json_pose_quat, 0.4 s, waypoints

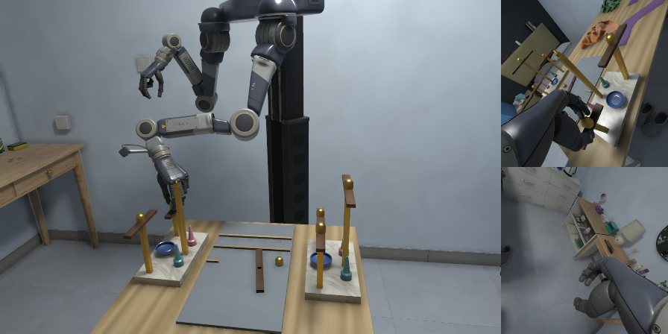R 332 -331 393, 0 0 -100, 100 0 0, 30, tips 15 24 125, 24 70 126, 7 69 125, -10 40 66, -21 39 59. L 487 200 136, 0 0 -100, 18 -98 0, 28, tips 15 -25 124, 24 -68 125, 6 -68 125, -10 -40 66, -21 -39 59. Base. Camera 802 1185 605, -49 -80 -34, -84 54 -5
{"right": {"position": [0.332, -0.331, 0.393], "rotation": [0.001, -0.708, -0.706, 0.002], "gripper": 0.030, "thumb": [0.015, 0.024, 0.125], "index": [0.024, 0.070, 0.126], "middle": [0.007, 0.069, 0.125], "ring": [-0.010, 0.040, 0.066], "little": [-0.021, 0.039, 0.059]}, "left": {"position": [0.487, 0.200, 0.136], "rotation": [0.002, -0.996, -0.092, -0.002], "gripper": 0.028, "thumb": [0.015, -0.025, 0.124], "index": [0.024, -0.068, 0.125], "middle": [0.006, -0.068, 0.125], "ring": [-0.010, -0.040, 0.066], "little": [-0.021, -0.039, 0.059]}, "base": [0.000, 0.000, 0.000]}

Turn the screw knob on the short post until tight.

{"right": {"position": [0.331, -0.330, 0.393], "index": [0.023, 0.070, 0.126], "middle": [0.006, 0.069, 0.125], "little": [-0.022, 0.039, 0.060]}, "left": {"position": [0.486, 0.202, 0.136], "rotation": [0.001, -0.995, -0.096, -0.002]}}
